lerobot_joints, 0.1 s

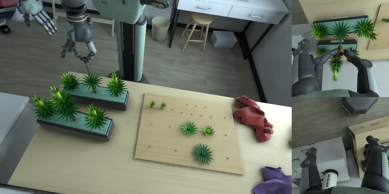R joints 154 62 -133 135 -83 30 64, 371 -319 252, 0 0 -100, 0 100 0, 126, tips 0 -75 145, 23 74 147, 0 74 147, -23 74 147. L joints 138 13 -118 97 -69 36 81, 540 54 322, 15 1 -99, -1 100 1, 11, tips 0 16 144, 23 -84 143, 0 -12 146, -23 -84 143. Torso joints 694. Base. Camera 941 411 805, -54 -11 -84, -31 95 8
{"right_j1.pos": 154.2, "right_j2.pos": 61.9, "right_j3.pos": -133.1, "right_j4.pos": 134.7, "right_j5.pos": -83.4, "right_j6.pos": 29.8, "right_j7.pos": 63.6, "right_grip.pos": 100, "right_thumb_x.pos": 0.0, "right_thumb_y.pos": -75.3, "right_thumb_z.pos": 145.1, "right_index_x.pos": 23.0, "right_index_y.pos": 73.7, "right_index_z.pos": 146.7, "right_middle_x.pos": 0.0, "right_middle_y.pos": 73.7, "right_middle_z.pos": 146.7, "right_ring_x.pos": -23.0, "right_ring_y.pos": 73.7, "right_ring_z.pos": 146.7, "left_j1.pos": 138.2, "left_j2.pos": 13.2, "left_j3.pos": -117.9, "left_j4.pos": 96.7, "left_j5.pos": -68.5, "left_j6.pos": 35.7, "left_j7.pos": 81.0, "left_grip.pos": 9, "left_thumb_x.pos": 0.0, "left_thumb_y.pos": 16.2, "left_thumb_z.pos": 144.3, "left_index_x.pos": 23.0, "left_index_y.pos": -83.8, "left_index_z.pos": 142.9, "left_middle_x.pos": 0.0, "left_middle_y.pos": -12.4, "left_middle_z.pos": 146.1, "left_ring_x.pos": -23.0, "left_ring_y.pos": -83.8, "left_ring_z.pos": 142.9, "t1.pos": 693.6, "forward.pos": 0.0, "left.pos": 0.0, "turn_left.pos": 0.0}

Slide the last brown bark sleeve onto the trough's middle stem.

{"right_j1.pos": 154.3, "right_j2.pos": 61.9, "right_j3.pos": -133.1, "right_j4.pos": 134.7, "right_j5.pos": -83.4, "right_j6.pos": 29.8, "right_j7.pos": 63.6, "right_grip.pos": 100, "right_thumb_x.pos": 0.0, "right_thumb_y.pos": -75.3, "right_thumb_z.pos": 145.1, "right_index_x.pos": 23.0, "right_index_y.pos": 73.6, "right_index_z.pos": 146.8, "right_middle_x.pos": 0.0, "right_middle_y.pos": 73.6, "right_middle_z.pos": 146.8, "right_ring_x.pos": -23.0, "right_ring_y.pos": 73.6, "right_ring_z.pos": 146.8, "left_j1.pos": 137.7, "left_j2.pos": 13.4, "left_j3.pos": -117.9, "left_j4.pos": 97.2, "left_j5.pos": -68.3, "left_j6.pos": 35.0, "left_j7.pos": 81.3, "left_grip.pos": 0, "left_thumb_x.pos": 0.0, "left_thumb_y.pos": 9.1, "left_thumb_z.pos": 141.1, "left_index_x.pos": 23.0, "left_index_y.pos": -83.5, "left_index_z.pos": 143.0, "left_middle_x.pos": 0.0, "left_middle_y.pos": 0.2, "left_middle_z.pos": 141.2, "left_ring_x.pos": -23.0, "left_ring_y.pos": -83.5, "left_ring_z.pos": 143.0, "t1.pos": 693.6, "forward.pos": -0.1, "left.pos": -0.1, "turn_left.pos": 0.0}
